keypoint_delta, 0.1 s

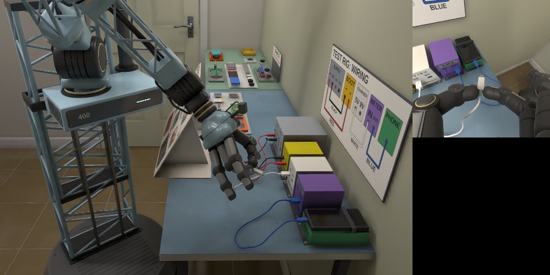R 122 505 740, 64 67 -37, -47 -3 -88, 5, tips 0 -16 158, 30 94 176, 0 13 160, -30 95 176. Base. Camera 683, 0 49 87, 100 -1 0

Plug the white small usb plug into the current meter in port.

R534463505508498521519498529t500509495i500500500m500486492r500500500 B500500500
